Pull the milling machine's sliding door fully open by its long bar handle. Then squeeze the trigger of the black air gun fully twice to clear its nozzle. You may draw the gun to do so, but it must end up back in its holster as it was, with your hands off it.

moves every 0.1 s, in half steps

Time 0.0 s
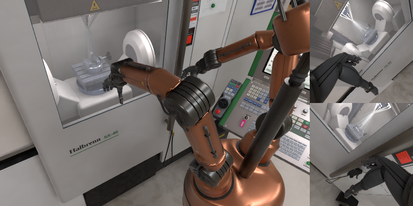C542 R553684498500600500443500582081t513490603i518589604m503590605r489590602e627596450 L468659436501600500557499418081t513510603i518411604m503411605r489410602e525593356

Lt500499500i500501500m500501500r500501500
R504498505500500503500 L500500503500504503500t500496501i500505501m500505500r500505500
R509496517500500510500 L501500506502508507500t500495501i500507501r500505500
R518494532499500514500 L500500510506514512500t500494501m500505500r500505500
R526492545498502519500 L501500516508518516500t500496501i500501500m500501500r500504500
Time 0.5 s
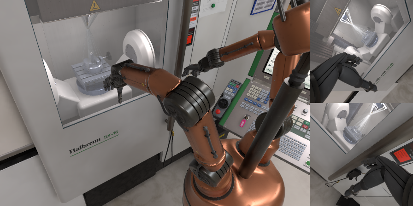C542 R555683503492600500444496582081t513490603i518589604m503590605r489590602e629596450 L468659438494600503550505414074t513504605i518418605m503416605r490416602e525593356

R532490560499504524500 L505500524508522519500t500486501i500506501m500503500
R540492573499506527500 L508500529509524522500t500498500i500501500m500501500
R541496577500508530500 L512502530509524525500t500488501i500507501m500504500
R540504576500510530500e501510518 L518500532510524526500t500506499i500498499m500501500
R535510570498512529500e484512521 L524500534512522527500
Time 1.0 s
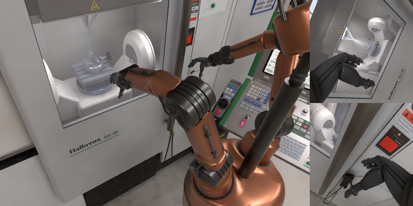C542 R564683523467594500452483586081t513490603i518589604m503590605r489590602e633598454 L470660447474596515527522406065t513497605i518422606m503419605r490418602e525593356

R531512564501514528500 L529500535512522527500
R525514550502512524500 L528500532510518523500i500498500
R519514535502510517500 L525500524507514518500
R513514525500510513500 L523500520505512514500
R511514521501510511500 L521500519505510514500
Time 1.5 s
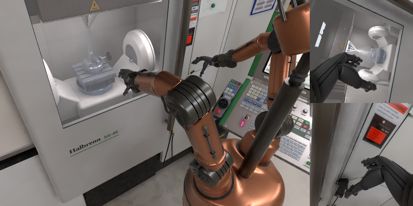C542 R569687534451587505465475590081t513490603i518589604m503590605r489590602e630602460 L476659454460588526508532406072t513503604i518419605m503419605r490418602e525593357

R511516521500510513500 L526500522505510516500e507496510
R512528524501514518500 L540498530506512522500e509494515
R514538531503518522500 L555496543508516529500
R514546528503520522500 L565498547510518533500
R512548524503522522500 L566500546510516533500
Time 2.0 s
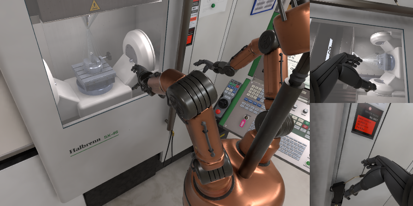C542 R572696541437576515484469594081t513490603i518589604m503590605r489590602e625608468 L488659464445575538488538408072t513503604i518419605m503419605r490418602e527592361

R507552518506522522500 L569498545508514532500
R503554512507522520500 L573498546507514533500
R501558508505524519500 L581498549507514533500
R499562504505524519500 L584498552506514532500
R496564499507522520500 L587496554504512534500
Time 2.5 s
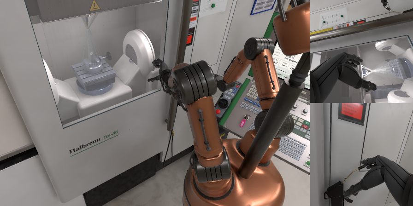C542 R572711544429562533511464593081t513490603i518589604m503590605r489590602e617622479 L508658478431553550465536413072t513503604i518419605m503419605r490418602e530591373

R492566497508522519500 L587496554503512535500
R489566494508524519500 L590496554502512534500
R489568491508524519500 L591496555502510534500
R487568487509524517500e459590524 L590496557502508534500
R484570488509524517500 L589496558500508533500
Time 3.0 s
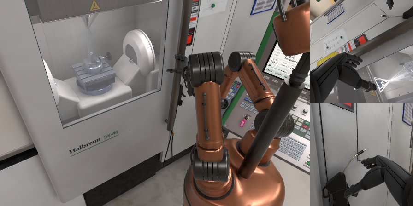C542 R569729543429546553537461584081t513490603i518589604m503590605r489590602e608644488 L532656494423528557447522418072t513503604i518419605m503419605r490418602e540593391

R480570487509524517500 L586496559497508533500
R481568485512524517500 L580496559497508533500
R479566484512524517500 L570496564496508535500
R478560486511522516500 L546496565496508532500
R479550491510520513500 L505496562497506520500
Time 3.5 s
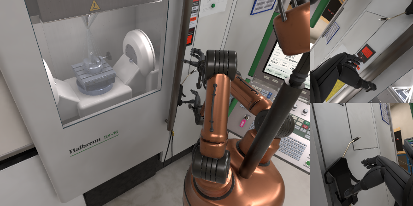C542 R564746540437529572560461570081t513490603i518589604m503590605r489590602e600670489 L549654511422507562438501422072t513503604i518419605m503419605r490418602e555598406

R481540495509518512500 L469498554498502509500t500492500i500508500m500508500r500508500
R484528498508516509500 L454500543t500488500i500512500m500512500r500512500
R488518499507512508500 L457498533t500488500i500511500m500512500r500512500
R493510502504508505500 L470498522t500489500i500511500m500512500r500512500
R498504503503504502500 L479498517t500489500i500512500m500512500r500512500
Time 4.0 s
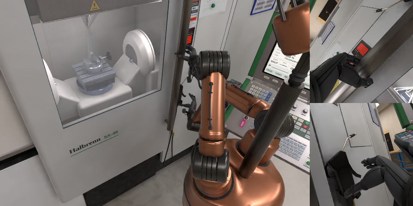C542 R561752541444521580571462559081t513490603i518589604m503590605r489590602e596684486 L539654521422505562438500422041t513488605i518434606m504435605r490434602e552603412

R497500500502502501500 L486500512t500490500i500512500m500512500r500512500
L488500509t500503500i500513500m500512500r500512500
L492500507t500496499i500502499m500500499r500504500
L494500505t502480495i500507497m500501498
L490500503t503464487i499515493m500504497
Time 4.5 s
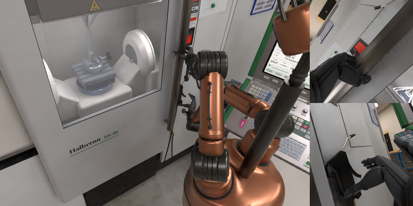C542 R561752541444520581571462559081t513490603i518589604m503590605r489590602e595685485 L536654523422505562438500422019t513477603i518448604m504444604r490445602e551604414

L492498501t504463482i499518492m500508496
R502500501 L493498500t503472487
L492498497t503474488i500519493m500507498r500505500
hold
hold
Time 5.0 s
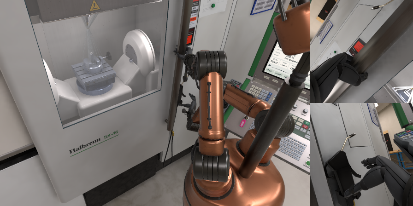C542 R561752541444520581571462559081t513490603i518589604m503590605r489590602e596685485 L535654523422505562438499422006t512470601i514449602m503455600r489448602e550604413

Lt505473486i502518494r501507497
hold
hold
Li503519494r500501500
R497498498
R495498496
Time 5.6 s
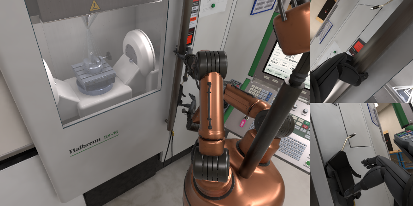C542 R561752541444520581571462559081t513490603i518589604m503590605r489590602e596685485 L535654523422505562438499421006t513471601i516448602m503455600r490451601e550604413

hold
hold
hold
L488498493
L481496488
L474496485
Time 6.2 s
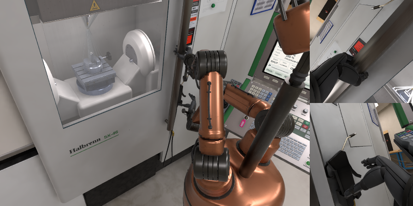C542 R561752541444520580571462559081t513490603i518589604m503590605r489590602e595685485 L534654523422506562438499422006t513470601i516448603m503455600r490450601e549603413

R498496496 L466496479
L458496473t504472485r500504499
R493496492 L449496468
L438496460
L425496453
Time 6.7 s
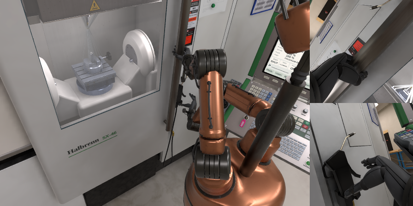C542 R562752542444520580571462559081t513490603i518589604m503590605r489590602e596685485 L531654520422505562438499422006t513468600i516444603m503454601r490448602e547602411

L414496444t504475487r500505499
L407496441
R492494491 L404496438
R496496495 L404496438
R498496496 L400496436
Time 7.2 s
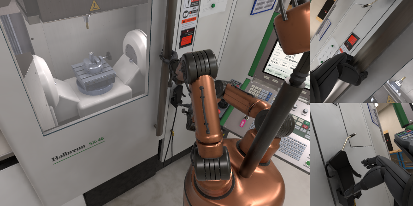C542 R561752541444520580571462559081t513490603i518589604m503590605r489590602e595685485 L514654508422505562438499422006t514468600i516445603m503454601r490448601e538599403

L396496432
L389496427
L382496424
L375496419
L371498416
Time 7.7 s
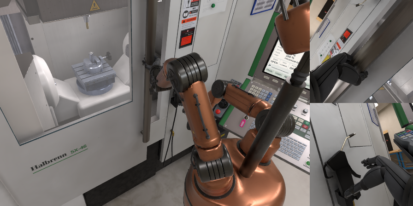C542 R562752541444520580571462559081t513490603i518589604m503590605r489590602e595684485 L492654494422505562437499422006t514468600i517445603m503454601r490448601e526597391

L367498413
L369498414
L371498416
L374498418501498498500
L377500420
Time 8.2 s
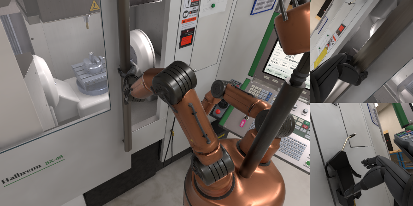C542 R561752541444520580571462559081t513490603i518589604m503590605r489590602e595685485 L466654475421505562438499421006t514468600i517445603m503454601r490448601e517598380

L379500422
L380500423
L379500422
L377502420
L375502419
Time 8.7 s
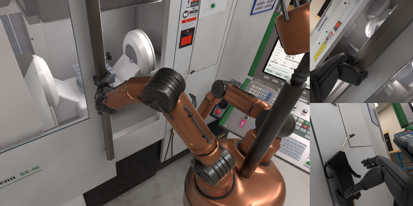C542 R562752541444520580571462559081t513490603i518589604m503590605r489590602e595684485 L442654459422505562438499422006t514468600i517445603m503454601r490448601e510602376

L374502418
L374502418
L375504419
L379504422
L386504425
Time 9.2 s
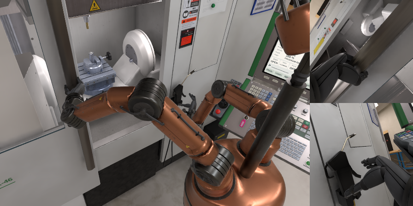C542 R561752541444520580571462559081t513490603i518589604m503590605r489590602e595684485 L416654441422505562438499421006t514468600i516446603m503454601r490448601e499610376

L394504431501498498500
L406504438
L417504444
L430504454
L440504459
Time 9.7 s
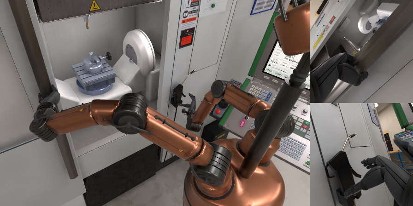C542 R561752540444520580571462559081t513490603i518589604m503590605r489590602e595684485 L397654428421505561438500421006t513469601i516447603m503455601r490449601e488623375

L452506468
L460506474
L467506477t504472485i500520493
L472506481
L473504482
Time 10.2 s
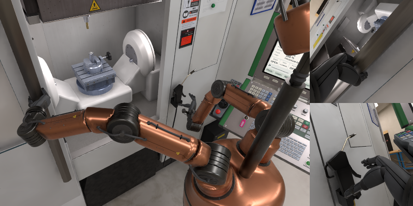C542 R561752541444520581571462559081t513490603i518589604m503590605r489590602e595684485 L390654424421505562438499421006t512469600i514447602m503455600r489449601e483632373

L475502483
L473502482
L470502480501498498500
R492498497
hold
R491498495 L470504480t505474487i503522493
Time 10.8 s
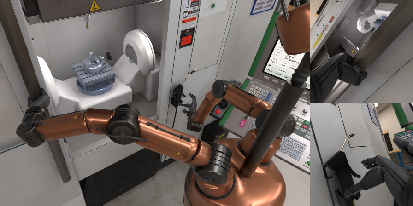C542 R562752541444520580571462559081t513490603i518589604m503590605r489590602e595684485 L390654424421505562438499421006t512468600i514446602m503454601r489448602e482634373

hold
hold
R485500506 L479502484t504480491i503518495r501504499
R475504516 L490504487t501493497i501506499m500501500r500501500
R468508526 L499504489t500501500i499499500m500499500r500499500
R468508531 L507502490t500502500i499497500m500497500r500497500
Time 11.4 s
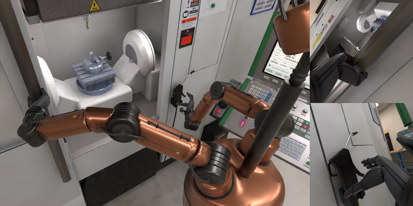C542 R557753545444520580571462559081t513490603i518589604m503590605r489590602e594687484 L390654424421505561439499421009t512470601i514444602m503453601r489447602e484631373

R476506532 L514502488t500504500i498496500m500495500r500495500
R482504527 L517500488t500521503i499481502m500481503r500483500
R490504520 L521498489t501533503i502469501m500476504r500474500
R493502512t500505501i500495501m500494500r500494500 L523496487t501531501i501474500m500476503r501478500
R495502506t500512501i500488501m500488500r500488500 L523500487t501514500i503493500m500484501
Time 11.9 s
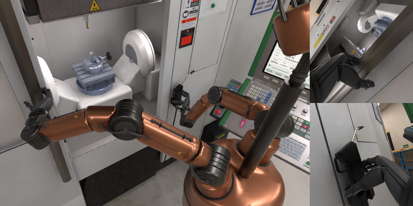C542 R553755551444520581571462559081t513491604i518587605m503588605r490588602e592692482 L394654421421505561439500421068t512501604i514413604m503428605r489421602e486626372

R494504501t500513501i500487501m500488500r500488500 L523500483t500502500i503506501m500491500r500497500
R496506495t500512500i500489500m500488500r500501500 L531500476
R495508491t500511500i500502500 L537498468
R495508491t500511500m500502500 L544498463
R495510491t500501500i500499500m499500500r500501500 L548498461t500505500i501495500m501493500r500494500
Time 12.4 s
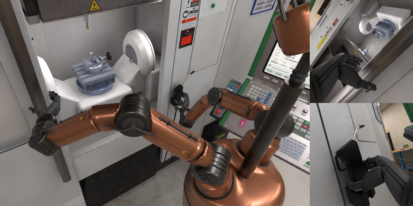C542 R552756551444520581571461559058t513509605i518580605m504579606r490585602e592693481 L404655414421505561439500421071t512503604i517419605m503419605r489418602e492617368

R496510492500500500500t500513499i499484500m500491499r500498500 L546498463t500507499i501492499m501491500r500492500
R496510492t502531492i499476499m500485498r500495501 L544498466
Rt503541485i499470497m500483498r500493501 L536500472m500497500
Rm499488499r500494501 L526500480
Rt503538483i500468494m499483497r500496500 L514500488
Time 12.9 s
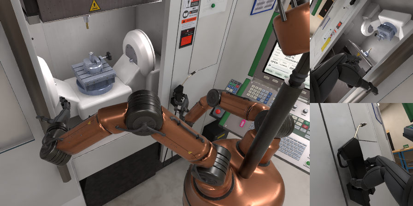C542 R551757550444520581571461559045t514517604i517575605m504574605r490578603e591695480 L414655406421505561439500421081t512510603i518411604m504411605r489410602e498610363

Rt502538483r500496500
hold
Rr500496499
L500498500
Rr500495499
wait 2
R501502496t500521494i500484499m500492499r500497500
R501500498t500501500i500500501m500500501r500501500
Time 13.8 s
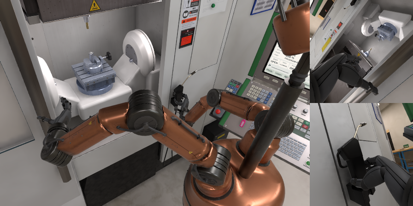C542 R551757550444520581571461559045t515516604i518575605m504572605r489575602e591694480 L415654406421505561439500421081t512510603i518411604m504410605r489410602e499610363

R503498500t500498500i500502500m500502500r500503500
R503494502t500497500i500504500m500504500r500505500
R502492504t500487499i500509500m500509499r500506500
R502490504t499474497i500511499m499516499r501509500
R502492504t499475496i500509498m499515498r501507500
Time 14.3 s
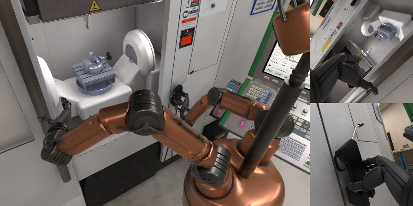C542 R552756551444520581571461559073t514500604i518586605m504585606r489588602e592693481 L415654406421505561439500421081t512510603i518411604m504410605r489410602e499610363

R503494502t499488498i500503499m499507499r501506500
Rt499500500m500499500r500502500
R502498501t499512503i500495501m500491501r500493500
R500500500t499519502i500488501m500486501r500486500
R498502496t500517501i500488500m500487500r500488500
